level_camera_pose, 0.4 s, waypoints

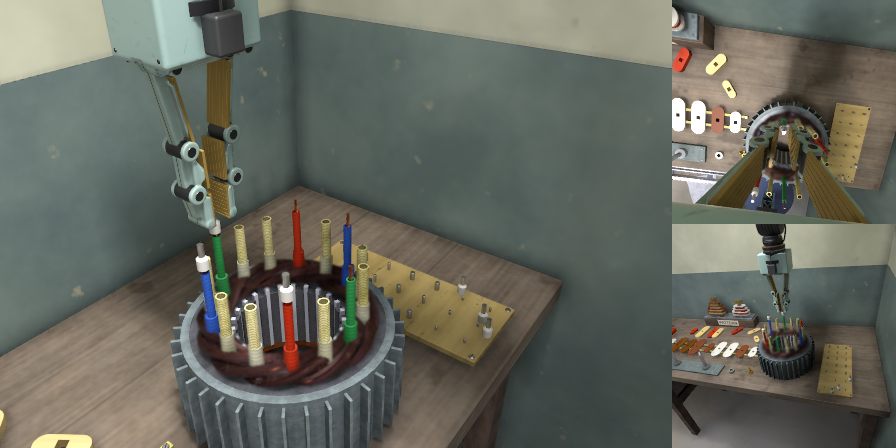R -141 310 559, 0 100 0, 61 0 79, 18. Camera 565, -1 52 85, 100 1 0
R465577390500600500561500579018

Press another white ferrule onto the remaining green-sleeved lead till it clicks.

R466573390500600500561500579018
